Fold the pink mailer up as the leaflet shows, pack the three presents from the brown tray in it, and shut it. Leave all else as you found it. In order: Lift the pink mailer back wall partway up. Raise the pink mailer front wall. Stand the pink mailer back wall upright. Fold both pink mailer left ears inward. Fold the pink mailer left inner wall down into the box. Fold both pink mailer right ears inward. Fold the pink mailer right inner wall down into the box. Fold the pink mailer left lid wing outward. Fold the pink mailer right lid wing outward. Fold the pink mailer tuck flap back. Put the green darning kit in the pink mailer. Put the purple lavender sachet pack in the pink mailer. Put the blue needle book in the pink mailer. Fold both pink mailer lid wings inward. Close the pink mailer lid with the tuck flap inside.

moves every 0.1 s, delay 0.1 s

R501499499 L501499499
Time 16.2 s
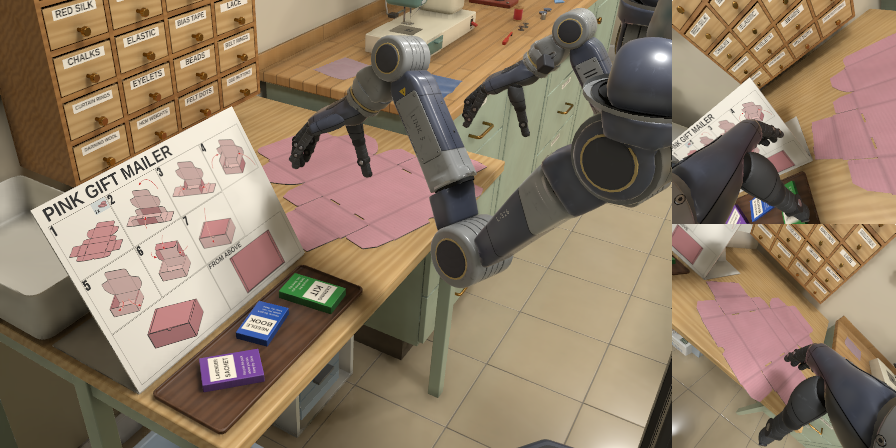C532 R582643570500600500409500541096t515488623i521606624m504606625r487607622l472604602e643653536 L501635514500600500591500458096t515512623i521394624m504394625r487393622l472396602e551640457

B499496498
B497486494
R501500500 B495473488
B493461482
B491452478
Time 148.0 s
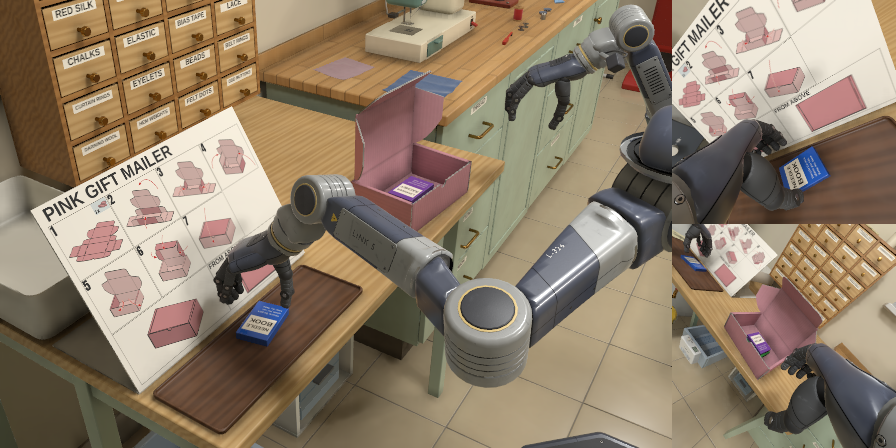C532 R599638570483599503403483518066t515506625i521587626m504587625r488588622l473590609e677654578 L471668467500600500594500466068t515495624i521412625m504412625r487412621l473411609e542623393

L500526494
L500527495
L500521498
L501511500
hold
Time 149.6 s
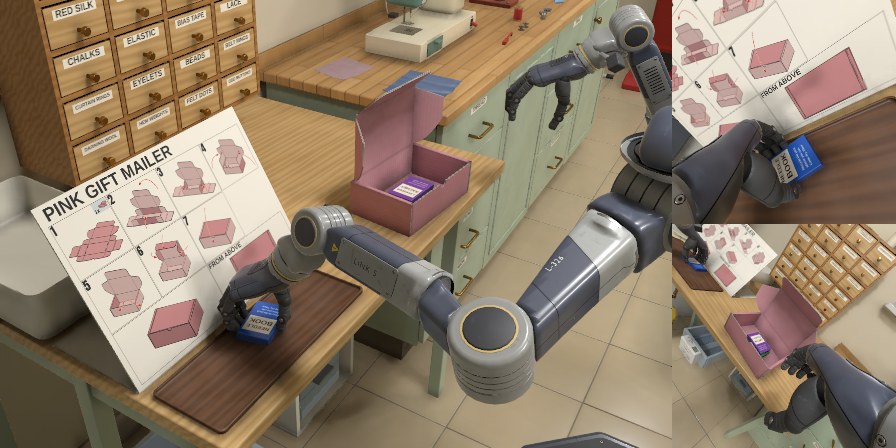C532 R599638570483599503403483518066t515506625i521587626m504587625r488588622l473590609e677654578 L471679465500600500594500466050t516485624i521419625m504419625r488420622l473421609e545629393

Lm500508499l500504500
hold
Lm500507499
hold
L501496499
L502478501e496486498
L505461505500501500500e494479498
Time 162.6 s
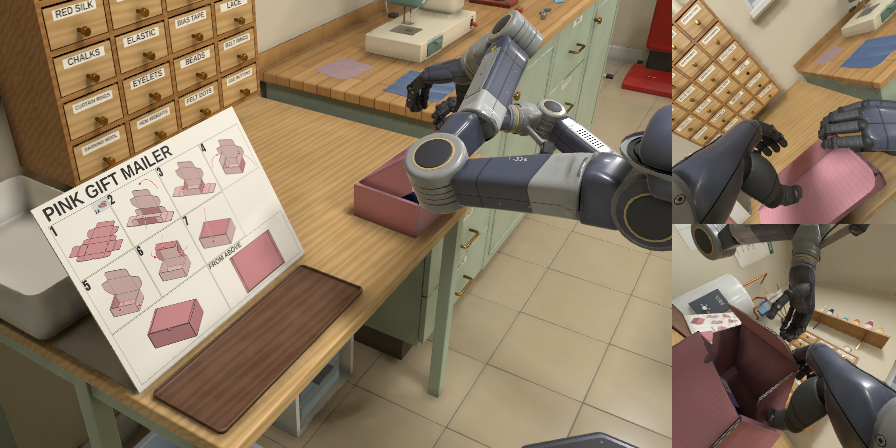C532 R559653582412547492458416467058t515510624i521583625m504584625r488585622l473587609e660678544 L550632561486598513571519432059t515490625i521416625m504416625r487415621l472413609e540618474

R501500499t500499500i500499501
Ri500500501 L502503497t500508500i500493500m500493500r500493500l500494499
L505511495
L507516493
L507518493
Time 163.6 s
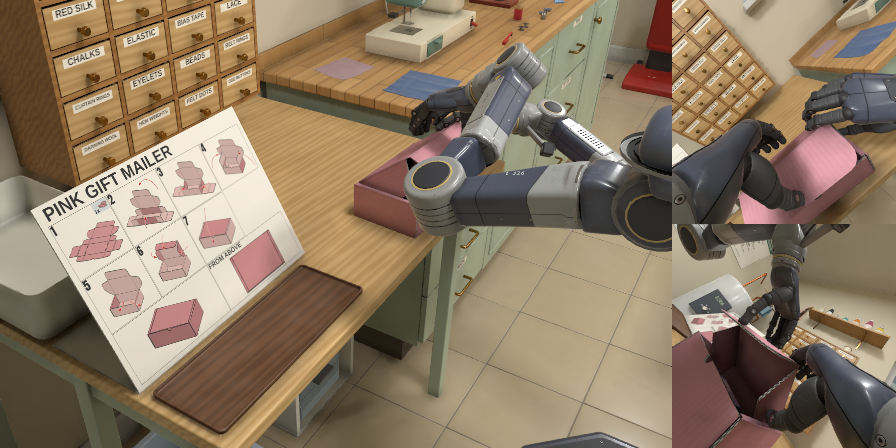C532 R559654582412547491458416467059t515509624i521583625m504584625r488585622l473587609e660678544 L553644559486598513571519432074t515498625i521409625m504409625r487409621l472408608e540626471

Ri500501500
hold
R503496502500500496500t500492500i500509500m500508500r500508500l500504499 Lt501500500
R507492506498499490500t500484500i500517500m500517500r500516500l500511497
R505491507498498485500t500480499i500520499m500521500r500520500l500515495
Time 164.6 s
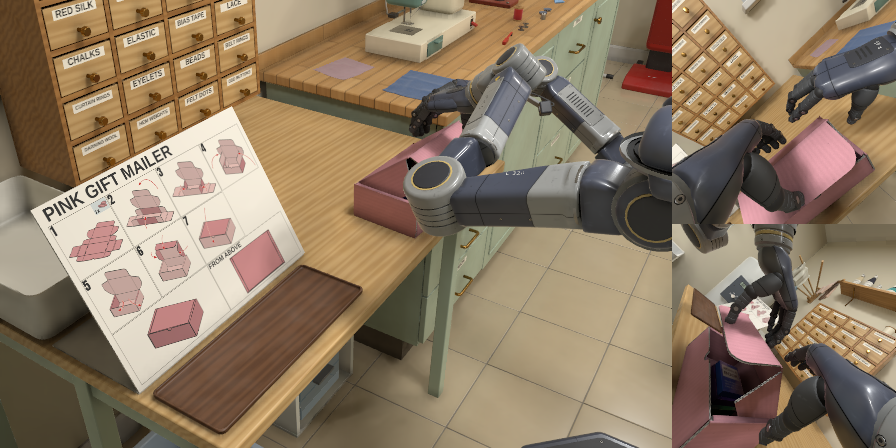C532 R557650586439578489430440461096t515488623i521606624m504606625r488606622l473601604e657667567 L553644559486598513571519432074t515498625i521409625m504409625r487409621l472408608e540626471

R488493502503497483500
R487494501503496484500
R487495501504496484500
R487495501504497483500
R486497502504497483500
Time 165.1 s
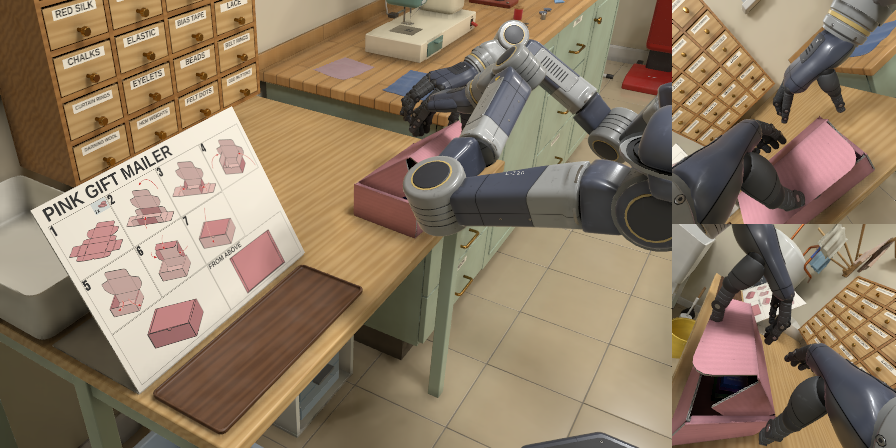C532 R551648588468594491418468452096t515488623i521606624m504606625r488606622l472605602e646649583 L553644559486598513571519432074t515498625i521409625m504409625r487409621l472408608e540626471

R485499503504496483500
R483509505503497485500 Lt501500499
R480523509502498489500
R482533510502499494500
R488535507
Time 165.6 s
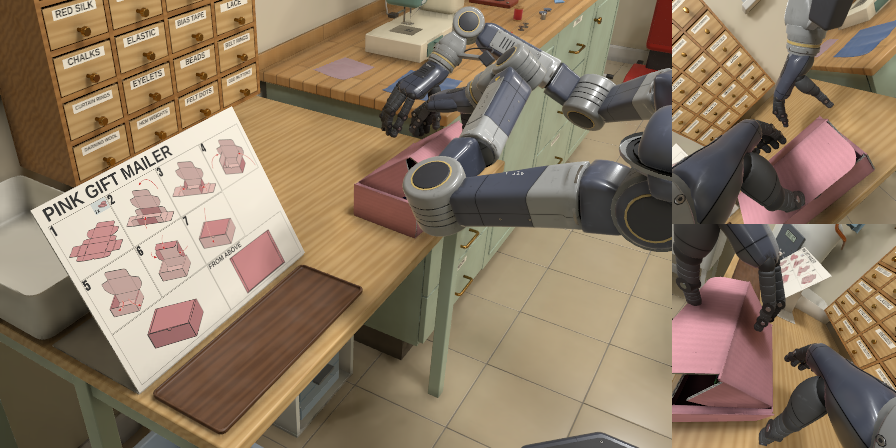C532 R541657592493600495416491447096t515488623i521606624m504606625r488606622l472605602e632637586 L553644559486598513571519432074t515498624i521409625m504409625r487409621l472408608e540626471

R496532502501500500500e499508495
R502527498e504510496
R504519497e505510497 L498504500
L494513503t500499501
R500501498 L491518505
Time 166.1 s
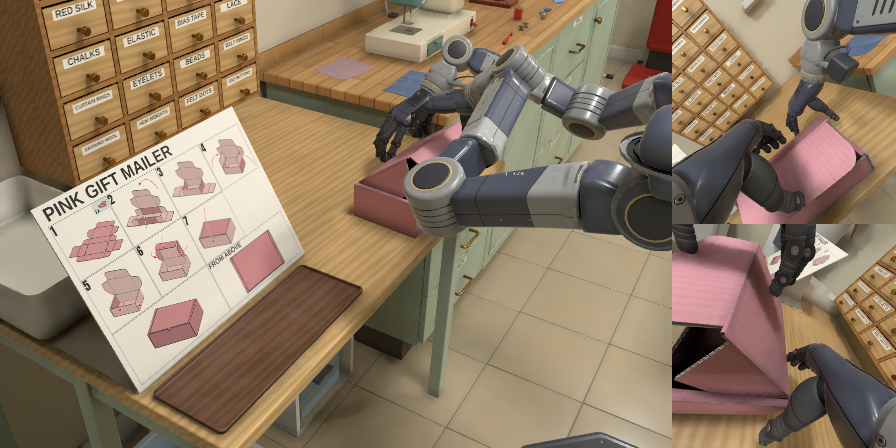C532 R541670593493600495416492447096t515488623i521606624m504606625r488606622l472605602e634641584 L552647560486598513571519432075t515499624i521409625m504409625r487409621l472408608e540627471

L489518507
L488515507
L488513508t500496500
Ri501500500 L489512506
L494512503t500494500
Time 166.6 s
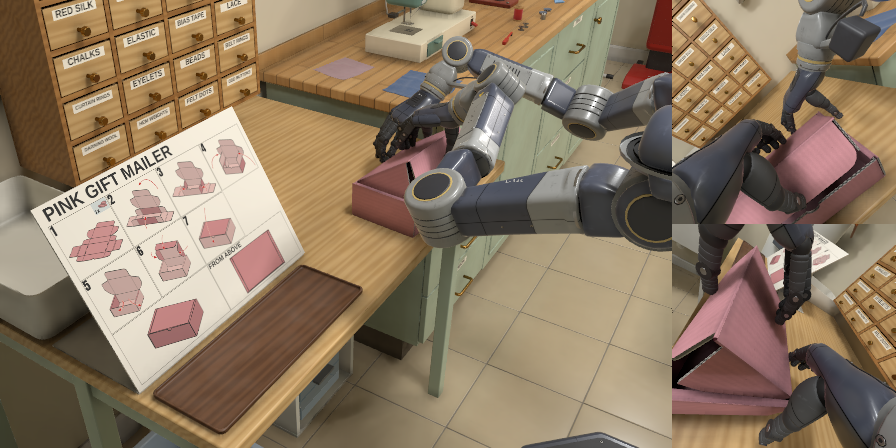C532 R541670593493600496415491447096t515488623i520606624m504606625r488606622l472605602e634641584 L546655564486598513571518432077t515501624i521409625m504409625r487409621l472408608e541630470

L498511500t500494501
L503510497501500500500t500494501
L504510495498500497500t500494501e500501499
L504511496493500493500
Ri502500500 L502510498492500492500t499495500m500501500r500502500l500501500
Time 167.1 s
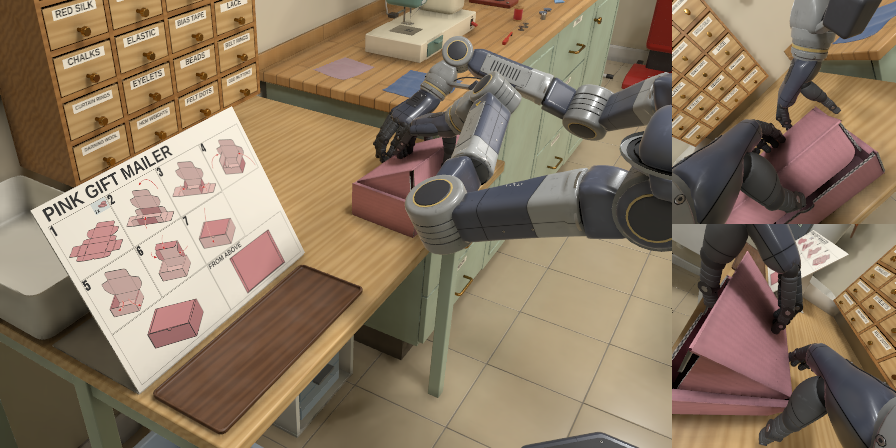C532 R541670592493600496415492447096t515488623i520606624m504606625r488606622l472605602e633641584 L547660563490599510571514431078t516499624i521407625m504406625r487409621l472408608e541631469

L501508499495500494500t500491501i500506501m500503501r500504500l500503501
L501506499497500497500t500489501i500506501
Lt500488501i500507501m501504501
Lt500486501
Lt500485501i500508501m501505501
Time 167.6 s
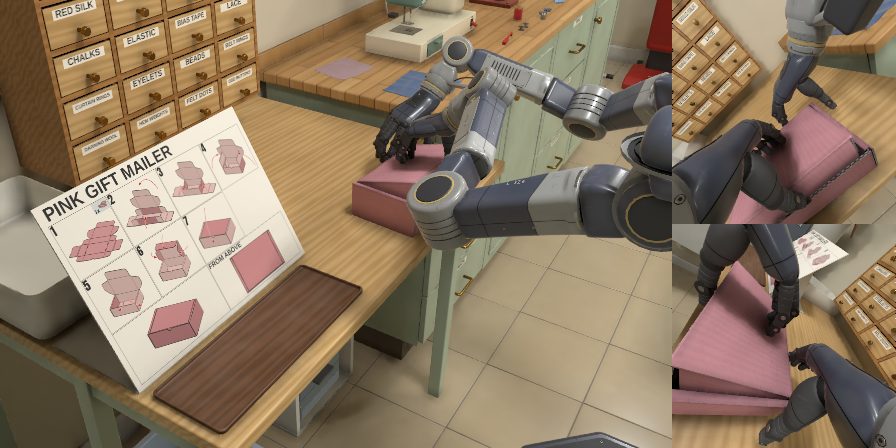C532 R541670592493600496415491447096t515488623i521605624m504606625r488606622l472605602e633641584 L547660563493600507572510431078t516500625i521408625m503406624r487412621l473412610e542631470

hold
Lt500484500i500509501
Ri502500500 Lt500484500
Ri502499500 Lt500483499i500510500m500506500
Ri502498500 Lt500483499
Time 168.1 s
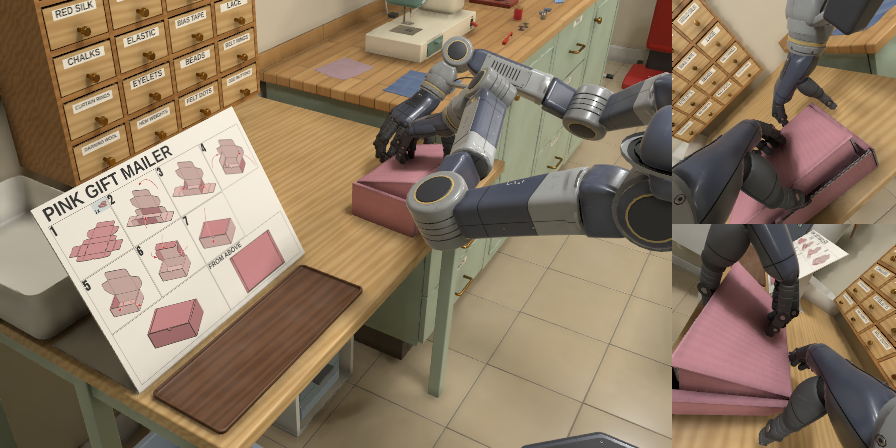C532 R541670592493600496415491447096t515488623i521605624m504606625r488606622l472605602e633641584 L547660563493599507572510431074t515496625i521408626m504406625r487412621l473412610e542631470

Ri502498501 Lt501482499i500511500r500501500l500499500
Ri501497501 Lt501485500
Ri501496501 Lt501489500i500509501m501505501
Ri501495501 Lt500493500i500506500m501504501
Ri501496501 Lt500496500i500505500m501503501
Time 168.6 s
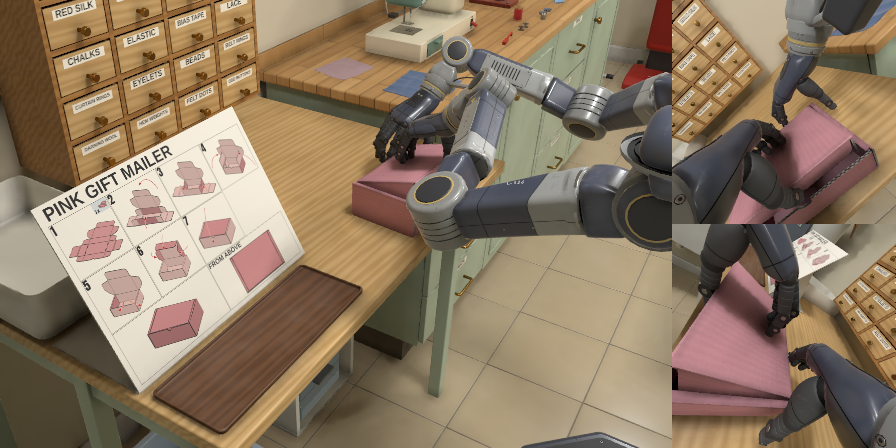C532 R541670592493600496415491448096t515488623i521601625m504606625r488606622l472605602e633641584 L547660564493599507572510431072t515494625i521408625m504406624r487413621l473411609e542631470

Ri501494502 Lt500498500i500504500
Ri501494502 Lt500498500m500502501
Lt500498500i500503501
Li500502501
R502500500 Lt500496501
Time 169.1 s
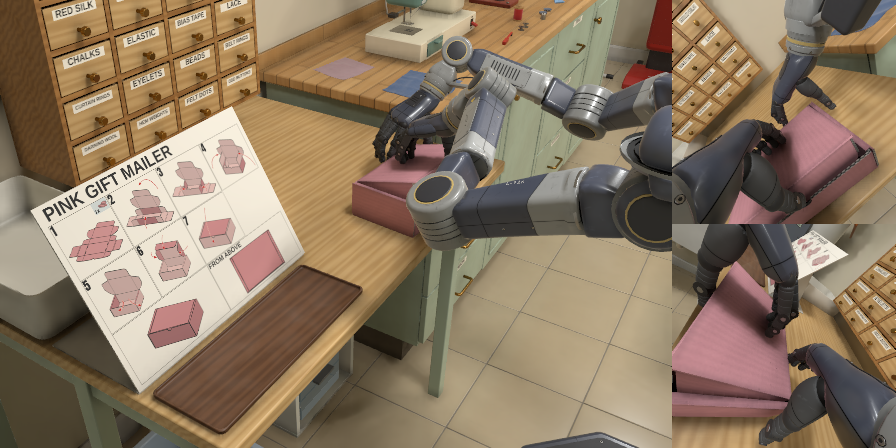C532 R540669592493600495415491448096t515488623i521600626m504606625r488606622l472605602e633641584 L547660563493600507572510431079t516501624i521408625m504406624r487413621l473411609e542631470

Lt499494501i500503500
Lt499490501i500505500m501503501
Lt500484501i500508501m501505501
Lt500476500i500511501m501507501
hold
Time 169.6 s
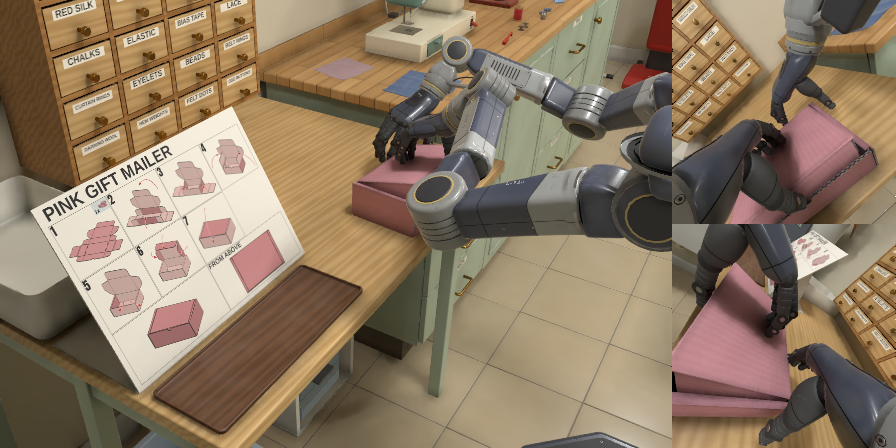C532 R541669592493600496415491448096t515488623i521600626m504606625r488606622l472605602e633641584 L547660563493600507572510431076t516499625i521408625m504406625r487413621l473411609e542631470

hold
Lt500485500i499510501m500506501
Lt500490500i499507500m500504500
Lt500494500i500506500
L501505498t500496500i500504500m500503500
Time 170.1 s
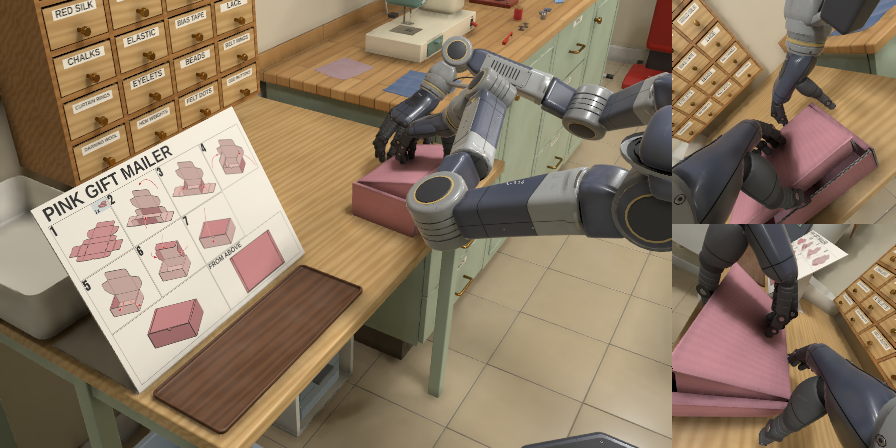C532 R541669592493600496415491448096t515488623i521600626m504606625r488606622l472605602e633641584 L547660564493599507572510431073t515495625i521408625m503406624r487413621l473411609e542631470

L502505497498500498500t500502501i500499501m501498501r500494501l499495498
L503505496499500499500t500510500i500491500m500492501r500485501l499489495
L504505495t500513499i500488500m500488501r500482500l500489495
L504504496499500500500t499512498r500487499l500489495
L504503496500500500500t500507498i500494499m500492500r500493499l500493497
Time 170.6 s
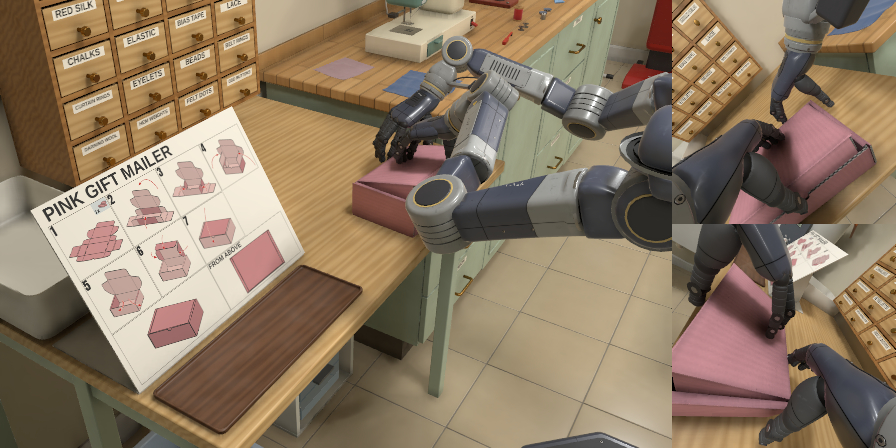C532 R541670592493600495415491447096t515488623i521598626m504606625r488606622l472605602e633641584 L548661562492599508572511431096t515510624i521397625m504395625r487396622l473399604e542632469

L504502496500500500500i500495498
L504501496501500500500m501497500
L504501496501500501500i500498499
Ri501498500 L504501496m501500500
Ri500499500 L503501496501500501500i500498499m500501500
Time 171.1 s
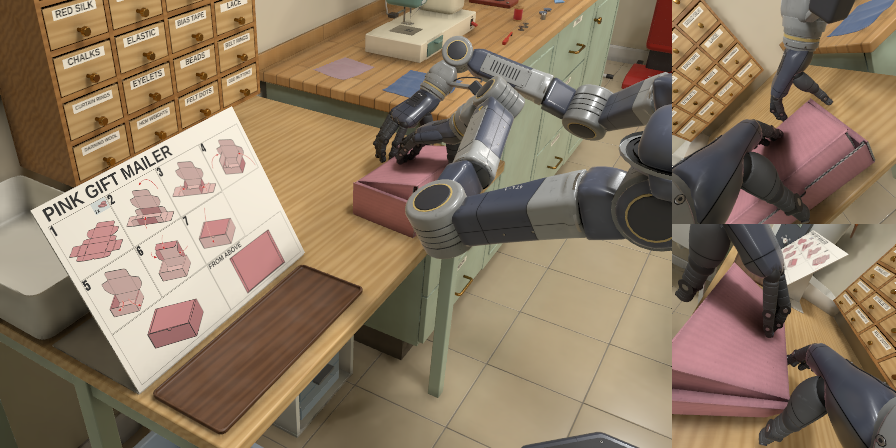C532 R541670593493600495415491447096t515488623i522596627m504606625r488606622l472605602e634641584 L550662561490599509572513431096t515513623i521393624m504390625r487393622l472397603e541634468

Ri500502499 L502505497m500503500
Ri499509498 L502508498
Ri499510498 L501510498499500499500i500499500m500504501
L501510498m500505501
L500509499i500500499m500506501
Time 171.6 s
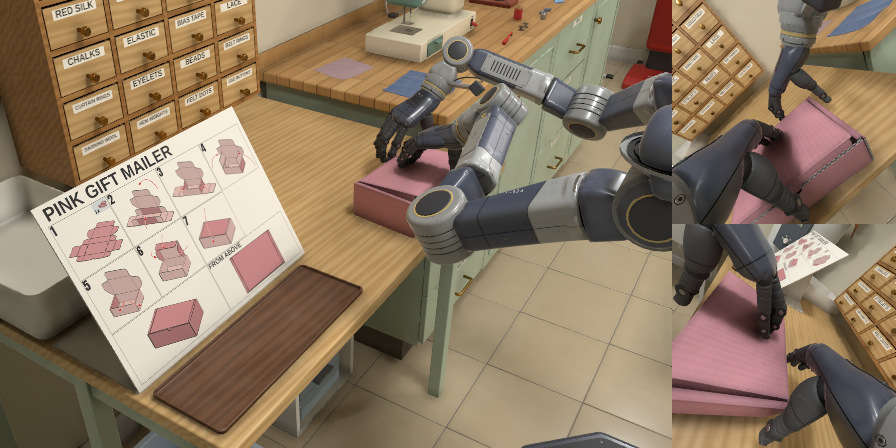C532 R541670592493600496416491447096t515488623i521605624m504606625r488606622l472605602e634641584 L550665561489599511571515432096t515512623i521392624m504390624r487393622l472397603e542636467

L500508499i500501500
Lm499507502
L501506498i500501501
Li500501501m499508503
hold
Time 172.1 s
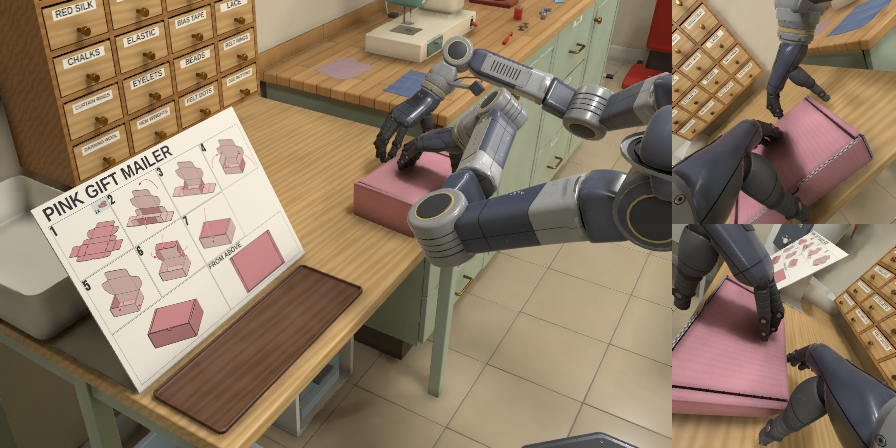C532 R541670592493600496416491447096t515488623i521604625m504606625r488606622l472605602e633641584 L550666561488599512571517432096t515513623i521394624m504390624r487393622l472397603e542637467

Lm500509502
Lm500510502
hold
Lm500510503
Lm500511503
hold
Lm500512502
hold
Lm500512502
Lm500513502
hold
hold
Lm500513503
Lm500514503
hold
hold
hold
Lm499515502
hold
hold
hold
Lm500515502
hold
Lm500516502
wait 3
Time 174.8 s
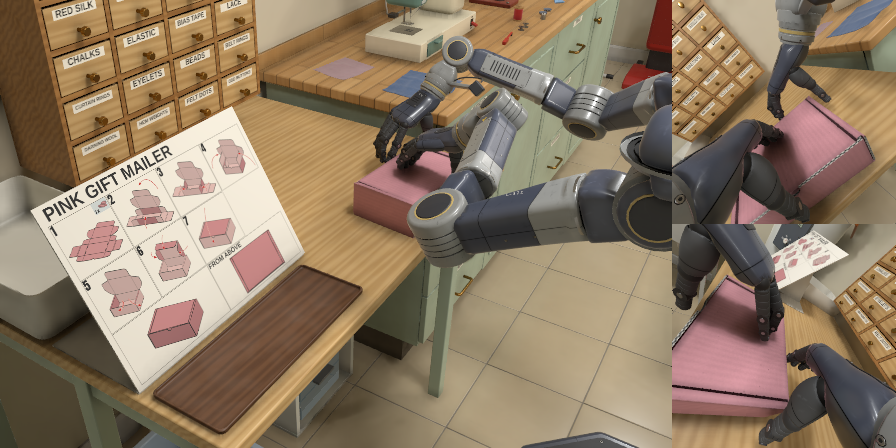C532 R541670593493600496416491447096t515488623i521604625m504606625r488606622l472605602e633641584 L550665561488598512571517432096t515513623i521394624m504393625r487393622l472397603e542637467

R498481501 L501488497e497489504
R498463503500502500500 L501471494m500516501e494482505
R513463502500508500500 L497465482m500501500e491485495
R531472501500515500500 L494471466498501498500m500489499e487493479
R539479499500518500500 L492478456m500487499e486499468
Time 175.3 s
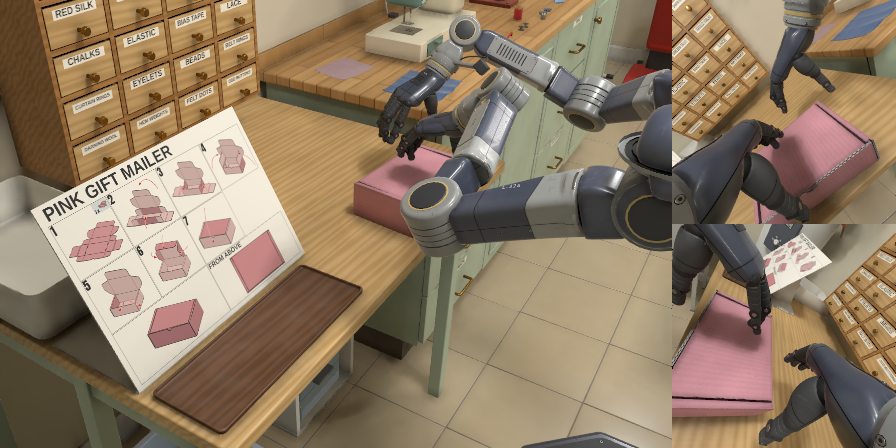C532 R547656594492600497410491458096t515488623i521604625m504606625r488606622l472605602e639639587 L549653553491599509571513431096t515513623i521394624m504403627r487393622l472397603e538631463

R540482498500518500500 L491484452499501499500m500490499e488502464
R540484499500518500500 L490488450498501498500e490504461
R540484499500518500500 L489489449498501498500e492504458
R540484499499518500500 L489488450498501498500e495503458
R537484499499517499500 L491488453e498503461
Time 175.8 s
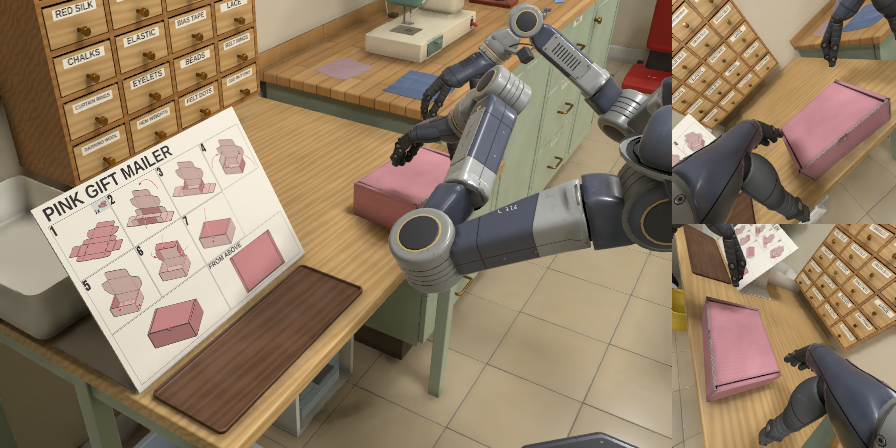C532 R569646594490600499401490492096t515488623i521604625m504606625r488606622l472605602e658646586 L543646526493600507570510429096t515513623i521394624m504394626r487393622l473397603e533633441

R523490499500511499500 L495493471499501499500
R508497499 L498498490
hold
hold
hold
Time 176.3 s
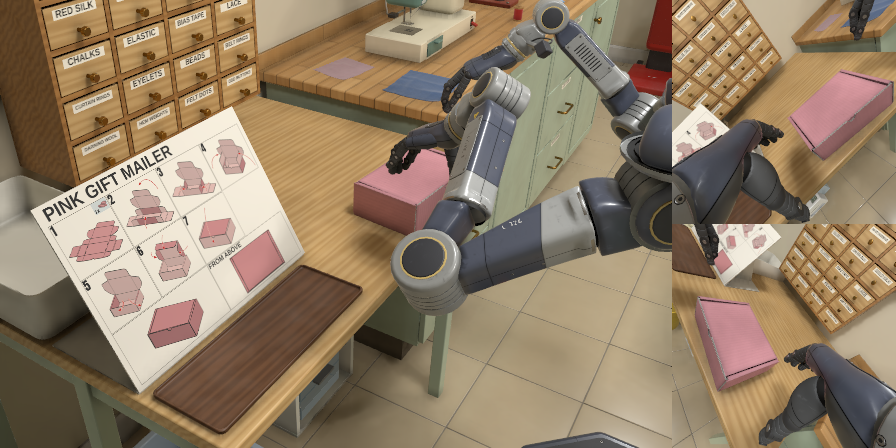C532 R575644594491600500400491502096t515488623i521604625m504606625r488606622l472605602e661647586 L542644519494600506569508429096t515513623i521394624m504394626r487393622l473397603e533634435

hold
R501499498 L502499498
R500499498
L500499499
L500499499
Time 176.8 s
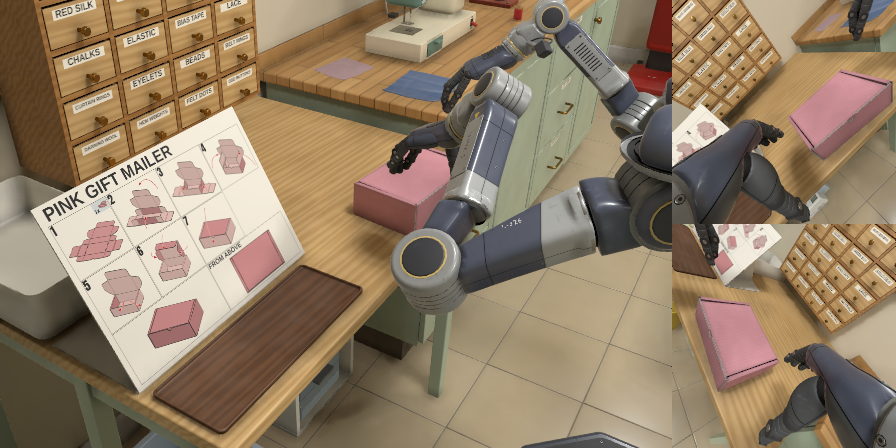C532 R575644594491600500400491502096t515488623i521604625m504606625r488606622l472605602e661647586 L542644519494600506569508429096t515513623i521394624m504394626r487393622l473397603e533633435

R501499499
hold
hold
hold
hold
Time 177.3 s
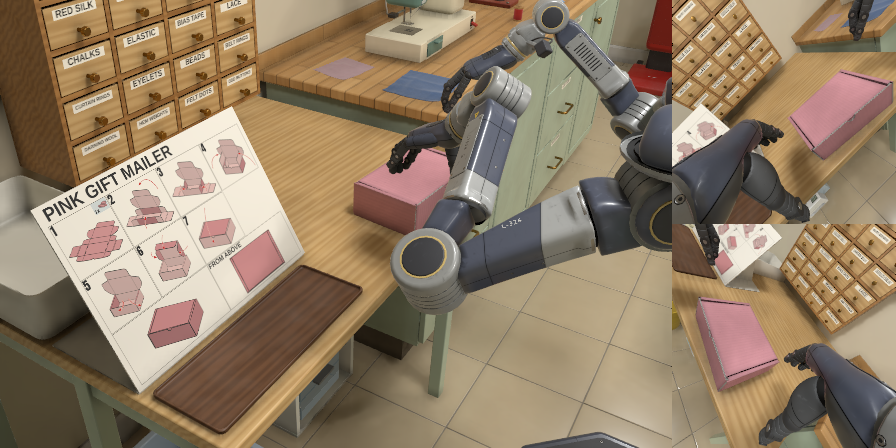C532 R575644594491600500400491502096t515488623i521604625m504606625r488606622l472605602e661647586 L542644519494600506570508429096t515513623i521394624m504394626r487393622l473397603e533633435

hold
hold
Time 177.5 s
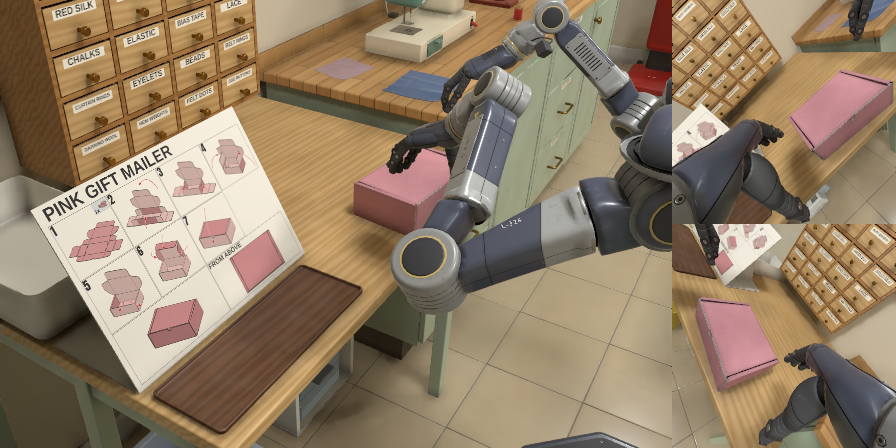C532 R575644594491600500400491502096t515488623i521604625m504606625r488606622l472605602e661647586 L542644519494600506570508429096t515513623i521394624m504394626r487393622l473397603e533633435

hold
hold
hold
hold
hold
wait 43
done
